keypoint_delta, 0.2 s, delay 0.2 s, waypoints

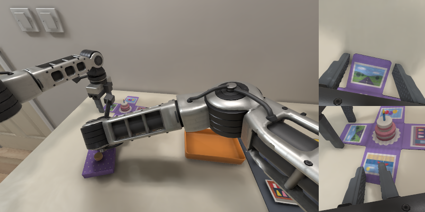R -176 361 369, -16 58 80, 98 0 19, 22. L -246 365 480, 0 100 0, 19 0 98, 71. Base. Head 5 38. Camera 377, 0 61 79, 100 0 0

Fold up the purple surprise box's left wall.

R500502501505503499496503497 L500503500501500501499500501 B500500500 E503500
